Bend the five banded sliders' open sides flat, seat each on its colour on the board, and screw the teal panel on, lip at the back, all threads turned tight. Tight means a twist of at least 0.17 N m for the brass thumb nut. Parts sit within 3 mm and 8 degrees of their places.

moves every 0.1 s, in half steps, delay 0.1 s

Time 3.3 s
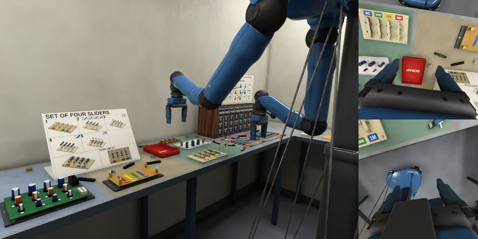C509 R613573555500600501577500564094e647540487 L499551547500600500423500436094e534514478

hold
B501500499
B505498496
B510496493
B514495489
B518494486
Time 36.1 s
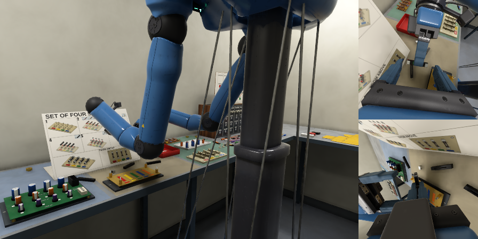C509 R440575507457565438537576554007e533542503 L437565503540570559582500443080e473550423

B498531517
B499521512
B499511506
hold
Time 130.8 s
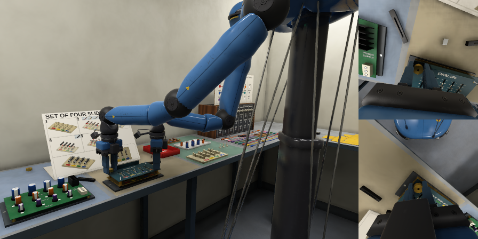C509 R478592485500600500504500400022e555539507 L432592470500600500565500576023e501516434

hold
hold
R500500500500550500500 L502500501500550500500
R500500500500598500500 L502500501500600500500
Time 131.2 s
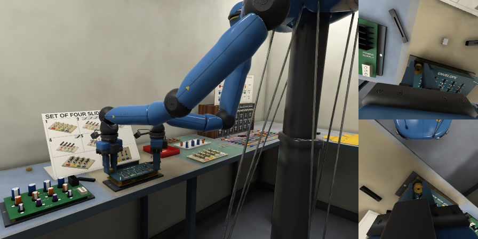C509 R478592485500600500488500401022e555539507 L432592470500600500576500565022e501515434

R500500500500612500500 L502500501500614500500
R500500500500616500500 L501500498500614500500
R500500500500616500500 L501500498500616500500
R500500500500616500500 L500500500499616502500
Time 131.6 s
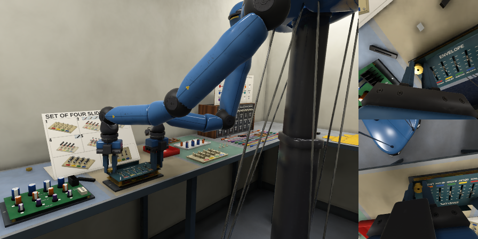C509 R478592485500600500416500445022e555539507 L432592471500600500598500482022e501515434

R500500500500616500500 L500500500500616500500
R500500500500616500500 L498500499500616500500
R500500500500616500500 L498500499502616501500
R500500500500614500500 L498500499502614501500
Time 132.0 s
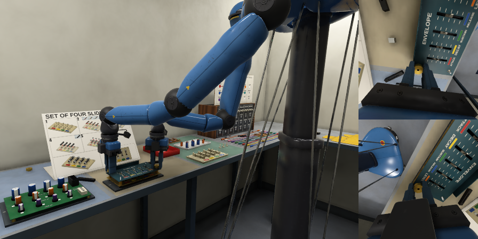C509 R478592485500600500409500541022e555539507 L432592470500600500538500407022e501515434

R500500500500614500500 L498500499502614501500
R500500500500616500500 L498500501501616502500
R500500500498616499500 L498500501501616502500
R500500500498616499500 L498500501502616501500
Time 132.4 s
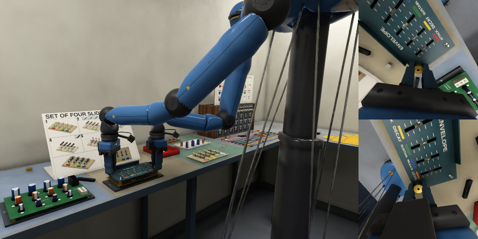C509 R479592485500600500464500593022e555539507 L432592470500600500462500407022e501516434

R500500500500616500500 L498500501500616500500
R498500499500616500500 L498500501502616501500
R498500499498616499500 L499500504502616501500
R500500500500616500500 L499500504501616502500
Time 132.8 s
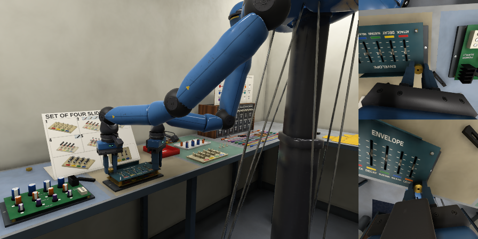C509 R479592485500600500559500581022e555539507 L432592470500600500402500482022e501515434

R500500500500616500500 L499500504502616501500
R500500500500614500500 L499500504500614500500
R500500500500616500500 L501500504502616501500
R500500500500616500500 L501500504502616501500
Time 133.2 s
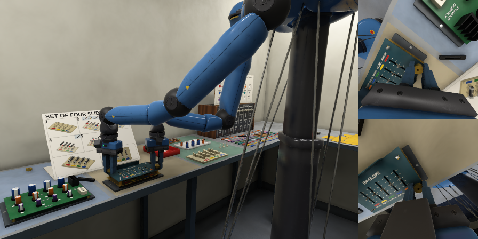C509 R478592485500600500599500516022e555539507 L432592470500600500417500556022e501515434

R500500500500616500500 L501500502500616500500
R500500500499616502500 L501500502502616501500
R499500502500616500500 L501500502502616501500
R499500502500608500510 L501500502500608500510
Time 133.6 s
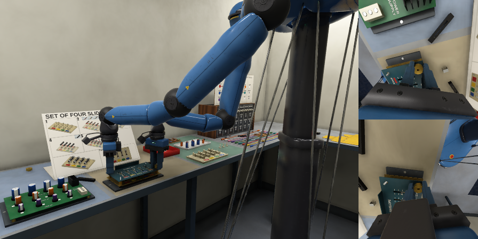C509 R478592485500600500575500434022e555539507 L432592470500600500491500600022e501515434

R500500500500570500508 L501500502500572500508
R500500500500522500500 L502500501502522501500
R500500500500462500500 L502500501502462501500
R500500500500414500500 L500500500500414500500
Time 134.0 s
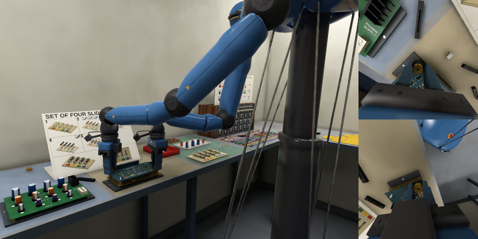C509 R478592485500600500569500427030e555539507 L432592470500600500500500600030e501516434

R500500500500394500500 L500500500500394500500
R500500500500392500500 L500498500500390500500
R500498500500392500500 L500498500501392498500
R502498501500390500500 L500500500501392498500
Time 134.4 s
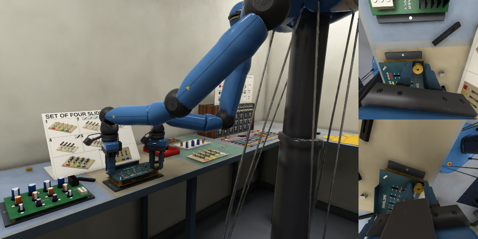C509 R478592485500600500600500491030e555539507 L432592470500600500434500575030e501515434

R502500501500390500500 L501500498498390499500
R500500500500392500500 L500498500498390499500
R500500500500392500500 L502498501500392500500
R500500500500390500500 L502500501500392500500
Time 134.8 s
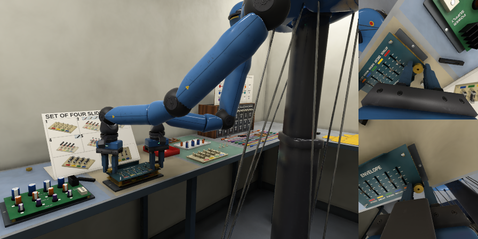C509 R478592485500600500565500576030e555539507 L432592470500600500401500490030e501515434

R500500500500390500500 L500500500500392500500
R500498500500390500500 L500500500500390500500
R500498500500392500500 L500500500500390500500
R502500501500392500500 L500500500500392500500
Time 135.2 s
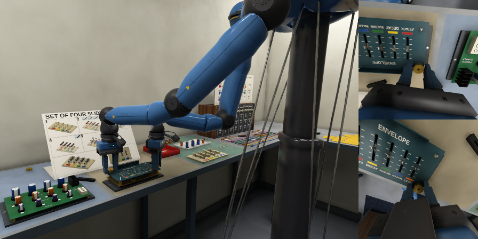C509 R478592485500600500497500600030e555539507 L432592470500600500433500426030e501515434

R502500501500392500500 L500498500500392500500
R500500500500390500500 L500498500501390498500
R500500500500390500500 L502500501501390498500
R500500500500392500500 L500500500500392500500
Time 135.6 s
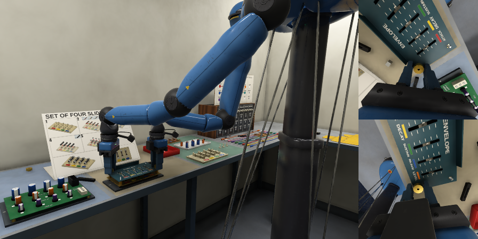C509 R478592485500600500424500565030e555539507 L432592470500600500511500401030e501515434

R500498500500392500500 L500500500500392500500
R500498500500392500500 L500498500500390500500
R501500498500390500500 L501498498500390500500
R501500498500390500500 L501500498500392500500
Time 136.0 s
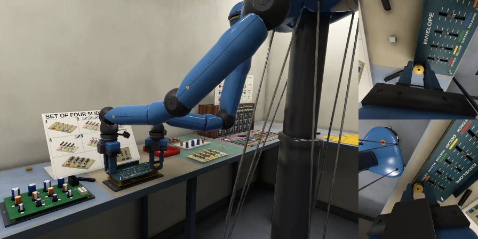C509 R478592485500600500403500476030e555539507 L432592470500600500587500450030e501515434

R500500500500392500500 L500500500500392500500
R500500500500392500500 L502500501500390500500
R500498500499390502500 L502500501500390500500
R500498500499398502470 L500500500500398500470
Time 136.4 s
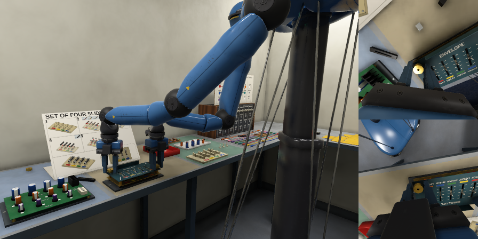C509 R478592485500600500452500412030e555539507 L432592470500600500595500531030e501516434

R502500501500434500500 L500498500500434500500
R502500501500470500500 L500498500500472500500
L500500500500492500500
L500500500500498500500
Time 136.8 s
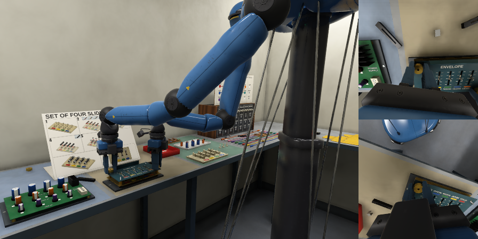C509 R478592485500600500473500404022e555539507 L432592470500600500586500551022e501516434

hold
hold
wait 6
R500500500500546500500 L500500500500546500500
R500500500500592500500 L500500500500594500500
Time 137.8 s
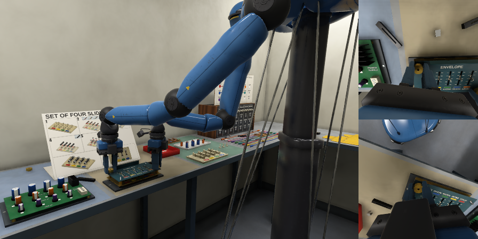C509 R478592485500600500450500414022e555539507 L432592470500600500596500528022e501516434

R500500500500608500500 L500500500500608500500
R500500500500610500500 L499500502500608500500
R500500500500608500500 L498500501500608500500
R500500500500608500500 L498500501500610500500
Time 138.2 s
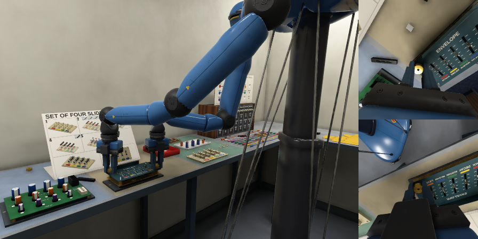C509 R478592485500600500402500479022e555539507 L432592470500600500585500448022e501515434

R500500500500610500500 L498500501502610501500
R500500500500610500500 L498500501502608501500
R500500500500610500500 L498500501499608502500
R500500500500608500500 L498500501499610502500
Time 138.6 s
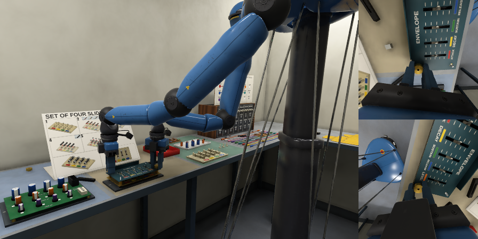C509 R478592485500600501419499559022e555539507 L432592470500600500518500402022e501515434

R500500500498608499500 L498500501502610501500
R500500500498610499500 L498500501502608501500
R500500500500610500500 L498500501502610501500
R500500500500608500500 L497500503502610501500
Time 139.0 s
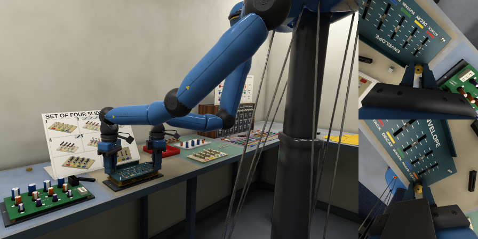C509 R478592485500600500480500598022e555539507 L432592470501600500447500415022e501515434

R500500500500608500500 L497500503501608502500
R500500500500610500500 L497500503501610502500
R500500500500610500500 L497500503502610501500
R500500500500608500500 L497500503502608501500
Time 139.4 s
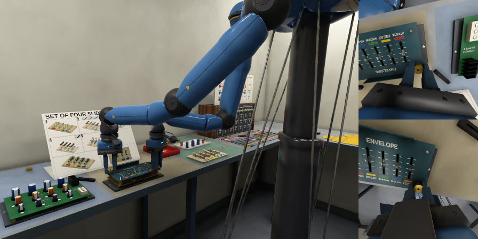C509 R478592485500600500559500580022e555539507 L432592470500600500402500482022e501515434

R500500500500608500500 L499500504502608501500
R500500500500610500500 L499500504502610501500
R500500500500610500500 L499500504502610501500
R500500500500610500500 L499500504502610501500
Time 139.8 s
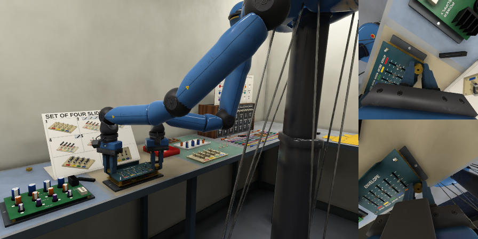C509 R478592485500600500600500499022e555539507 L432592470500600500428501569022e501515434

R500500500500610500500 L499500504502610501500
R500500500500608500500 L499500502502610501500
R500500500500608500500 L499500502502608501500
R500500500500602500510 L499500502502602501510
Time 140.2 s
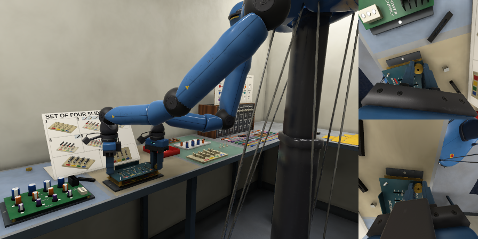C509 R478592485500600500567500426022e555539507 L432592470500600499503501600022e501515434

R500500500500568500508 L499500502502568501508
R500500500500522500500 L499500502502520501500
R500500500500462500500 L499500502502462501500
R500500500500414500500 L500500500500414500500
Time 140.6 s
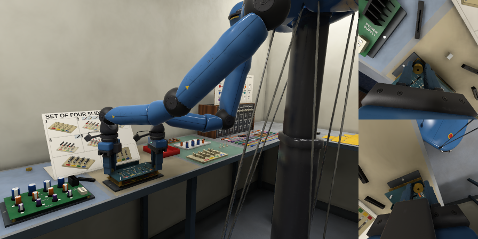C509 R478592485500600500568500427030e555539507 L432592471500600500500500600030e501515434

R500498500499394502500 L500500500500394500500
R500498500499390502500 L500500500500392500500
R500500500500390500500 L502500501500390500500
R500500500500390500500 L502498501500390500500
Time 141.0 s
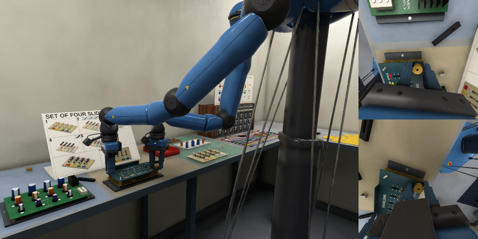C509 R478592485500600500600500492030e555539507 L432592471500600500433500574030e501515434

R500500500500392500500 L500498500500392500500
R502500501500392500500 L500500500500392500500
R502498501500390500500 L500500500501390498500
R500498500500390500500 L501500498501390498500
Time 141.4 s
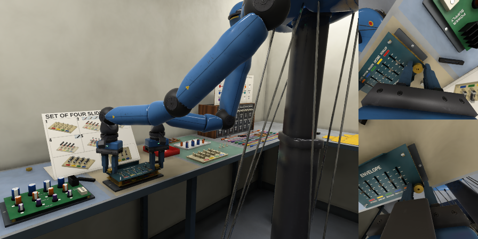C509 R478592485500600500565500576030e555539507 L432592471500600500401500489030e501515434

R500500500500392500500 L501498498500392500500
R500500500500392500500 L502500501500392500500
R500500500500392500500 L502500501500390500500
R500500500502390501500 L500500500500390500500
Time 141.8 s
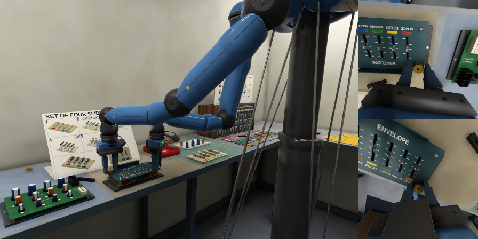C509 R478592485500600500498500600030e555539507 L432592470500600500433500425030e501516434

R500500500502390501500 L500500500501392498500
R500498500500392500500 L500498500501392498500
R500498500500392500500 L500498500500390500500
R500500500500390500500 L500500500500390500500
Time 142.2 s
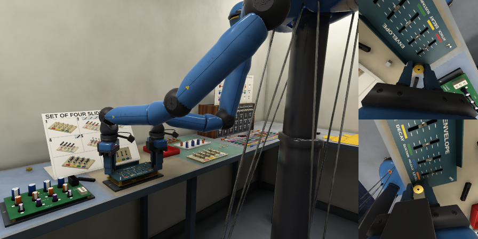C509 R478592485500600500418500557030e555539507 L432592470500600500521500402030e501515434

R502500501500390500500 L500500500500392500500
R500500500500392500500 L500498500500392500500
R500500500500392500500 L500498500501392498500
R500498500500390500500 L500500500501390498500
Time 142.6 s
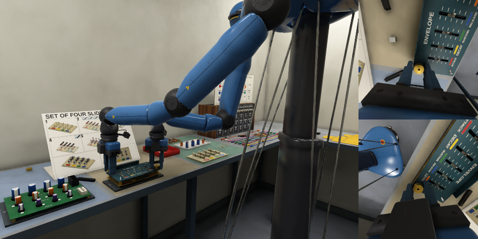C509 R478592485500600500401500487030e555539507 L432592470500600500581500441030e501515434

R500498500500390500500 L500500500500390500500
R500500500500392500500 L502500501500392500500
R500500500500392500500 L502500501500392500500
R502500499500398500470 L500498500500398500470
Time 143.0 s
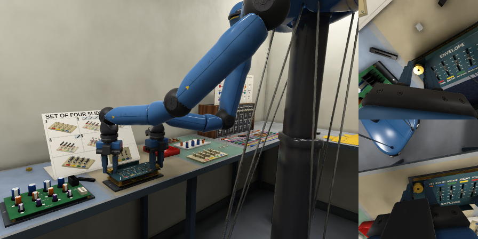C509 R478592485500600500452500412030e555539507 L432592471500600500595500531030e501515434

R502500499500434500500 L500498500500434500500
R500500500500470500500 L501500498500470500500
hold
R500498500 L500500500
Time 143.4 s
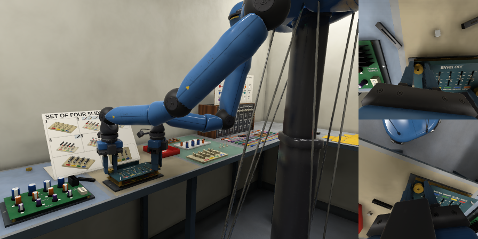C509 R478592485500600500473500404028e555539507 L432592470500600500586500551023e501515434

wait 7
R502496501
hold
hold
R502496501500546500500 L500500500500546500500
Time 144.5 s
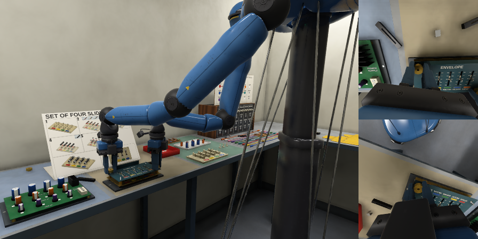C509 R478592485500600500472500404022e555539507 L432592470500600500586500551022e501516434

R502496501500594500500 L500500500500592500500
R502496501500608500500 L500500500500608500500
R502496501500610500500 L498500499500610500500
R502496501500610500500 L498500499499610502500
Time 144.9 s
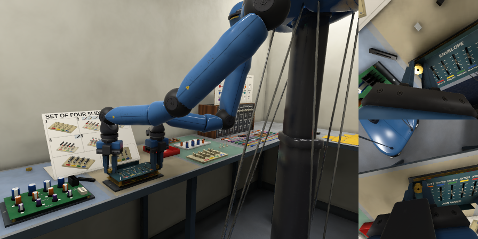C509 R478592485500600500409500459022e555539507 L432592470500600500595500467022e501515434

R500496500500610500500 L498500499499610502500
R500496500500610500500 L498500499500610500500
R500496500500610500500 L498500501502612501500
R500496500500610500500 L498500501502612501500
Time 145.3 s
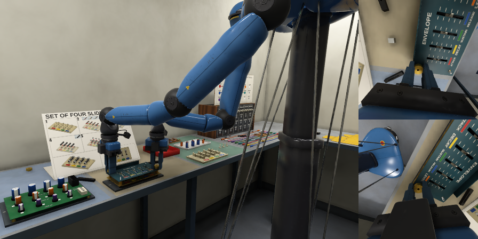C509 R478592485500600500405500531022e555539507 L432592470501600500548500412022e501515434

R500496500500610500500 L496500501501610502500
R500496500500610500500 L496500501501610502500
R500496500500610500500 L496500501501610502500
R500496500500608500500 L497500503502610501500
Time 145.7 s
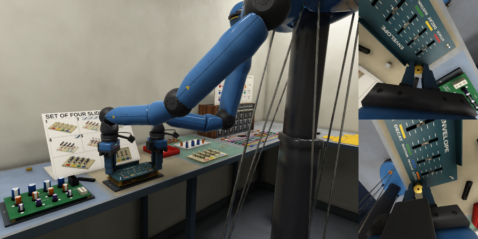C509 R479592485500600500460500592022e555539507 L432592470500600500467500406022e501515434

R500496500500608500500 L497500503502610501500
R500496500500610500500 L497500503502612501500
R500496500500610500500 L497500503502612501500
R500496500500608500500 L497500503502610501500
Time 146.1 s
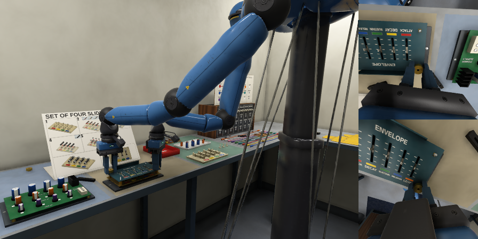C509 R479592485500600500550500586022e555539507 L432592470501600499404500472022e501515434

R500496500500610500500 L497500503502610501500
R500496500500610500500 L499500504502610501500
R500496500500608500500 L499500504502610501500
R500496500500608500500 L499500504502610501500
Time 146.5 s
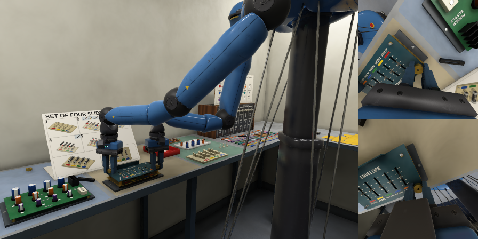C509 R478592485500600500595500530022e555539507 L432592470500600499410501543022e501515434

R500496500500610500500 L499500504502612501500
R500496500500610500500 L499500504502612501500
R500496500500610500500 L501500504502610501500
R502496501500608500500 L501500504502610501500
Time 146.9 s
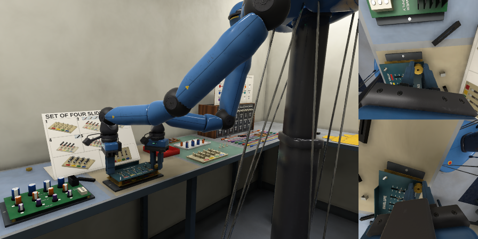C509 R478592485500600500580500440022e555539507 L432592470500600499482501598022e501515434

R502496501500602500510 L501500502502604501510
R502496501500568500508 L501500502502568501508
R502496501500522500500 L501500502502522501500
R502496501500462500500 L501500502502464501500
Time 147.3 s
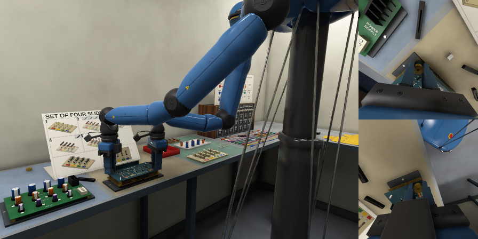C509 R478592485500600500555500416030e555539507 L432592470500600500517501598029e501515434

R502498501500414500500 L501500502502414501500
R500500500500394500500 L500500500501394498500
R500500500500390500500 L500500500501390498500
R500500500500390500500 L498498499500390500500
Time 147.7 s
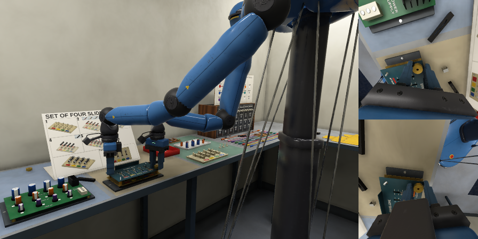C509 R478592485500600500598500481030e555539507 L432592471500600500441500581030e501515434

R500500500500390500500 L500498500500392500500
R502500501500392500500 L502498501500392500500
R502500501500392500500 L502500499500390500500
R500500500500392500500 L500500500500390500500
